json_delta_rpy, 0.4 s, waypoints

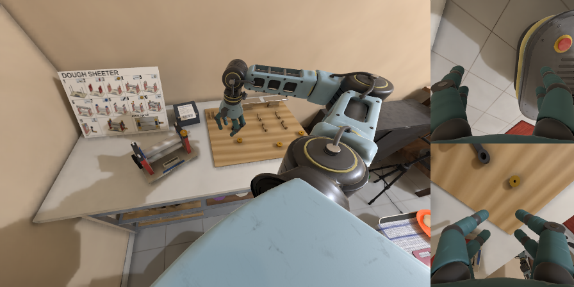R 365 -388 930, 1 1 -100, -100 -10 -1, 39, tips 18 -28 131, 19 28 131, -19 28 131, -19 -28 131. L 92 290 374, 0 0 -100, 0 -100 0, 112, tips 19 66 131, 19 -66 131, -19 -66 131, -19 66 131. Base. Head -44 52. Camera 105 -54 1355, 44 -43 -78, -70 -72 0

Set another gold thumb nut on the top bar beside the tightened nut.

{"right": {"position": {"x": -34.5, "y": -46.7, "z": -58.6}, "rotation": {"roll": -0.5, "pitch": 0.0, "yaw": 33.2}, "thumb": {"thumb_x": 0.0, "thumb_y": 0.1, "thumb_z": 0.0}, "index": {"index_x": 0.0, "index_y": 0.1, "index_z": 0.0}, "middle": {"middle_x": 0.0, "middle_y": 0.2, "middle_z": 0.0}, "ring": {"ring_x": 0.0, "ring_y": -0.2, "ring_z": 0.0}}, "left": {"position": {"x": -0.2, "y": -0.2, "z": 0.2}, "rotation": {"roll": -0.1, "pitch": -0.1, "yaw": 0.1}}, "base": {"forward": 0.2, "left": 0.2, "turn_left": 0.0}}
